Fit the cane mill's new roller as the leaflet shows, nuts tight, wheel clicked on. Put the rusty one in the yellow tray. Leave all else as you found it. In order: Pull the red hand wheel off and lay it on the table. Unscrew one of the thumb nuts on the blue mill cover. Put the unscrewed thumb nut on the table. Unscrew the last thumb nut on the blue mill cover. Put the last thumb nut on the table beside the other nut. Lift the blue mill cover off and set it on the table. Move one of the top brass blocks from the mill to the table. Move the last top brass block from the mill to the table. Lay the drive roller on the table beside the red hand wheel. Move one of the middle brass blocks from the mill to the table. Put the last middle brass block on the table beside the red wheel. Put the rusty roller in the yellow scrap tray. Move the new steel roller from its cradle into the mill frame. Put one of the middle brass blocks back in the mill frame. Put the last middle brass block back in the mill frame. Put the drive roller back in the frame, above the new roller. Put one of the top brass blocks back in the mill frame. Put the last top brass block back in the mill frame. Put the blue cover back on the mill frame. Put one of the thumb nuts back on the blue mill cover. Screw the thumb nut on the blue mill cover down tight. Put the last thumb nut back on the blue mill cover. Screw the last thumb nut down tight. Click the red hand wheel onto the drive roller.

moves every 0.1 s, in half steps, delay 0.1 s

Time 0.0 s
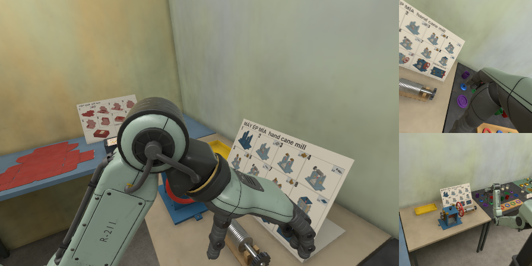C523 R514580315500600500599500516115t519487648i527625649m505626650r484626645e428586296

hold
R500496500
R500490500e500490500
R500480500e500478500
R500470500e497468500
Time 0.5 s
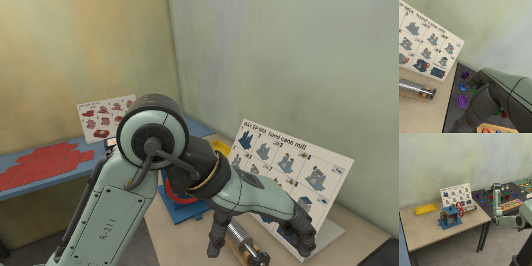C523 R514579315500600500599500516115t519487648i527625649m505626650r484626645e428585296

R499460501e500460500
R499452501e503456500
R500446500e507452502
R500450500e504454501
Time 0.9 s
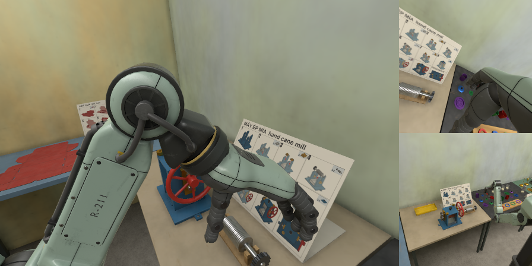C523 R514569315500600500599500516115t519487648i527625649m505626650r484626645e429577296

R500458500e500458500
R500462500e499460499
R500460500e500460500
R500462500e500462500
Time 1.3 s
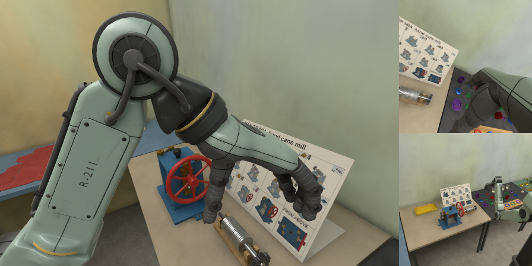C523 R514559315500600500599500516115t519487648i527625649m505626650r484626645e429567296

R500460500e500460500
R500456500e500458500
R500458500e500458500
R500460500e500460500
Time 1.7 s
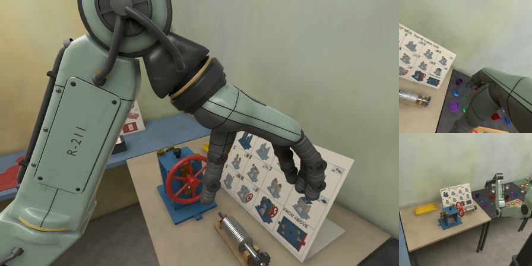C523 R514550315500600500599500516115t519487648i527625649m505626650r484626645e429558296

R500462500e499462499
R500460500e500460500
R500460500e500460500
R500460500e500460500
